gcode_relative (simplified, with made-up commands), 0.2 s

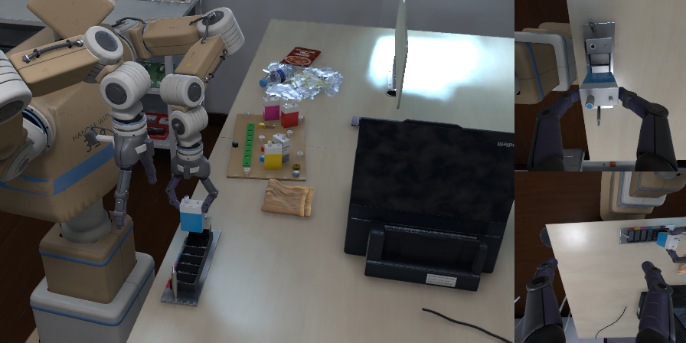R 281 -248 385, 0 0 -100, 0 100 0, 126, tips 0 -74 146, 0 74 147. L 286 25 177, 0 1 -100, 100 10 0, 48, tips 0 31 146, 0 -33 147. Base. Camera 741 -1147 1094, -20 81 -55, 97 26 2

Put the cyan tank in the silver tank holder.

T1 G91 G1 X0.3 Y-0.3 Z-0.1
T2 G91 G1 X0.9 Y-1.3 Z-18.4 A-0.4 B0.2 C-0.3 S32.7
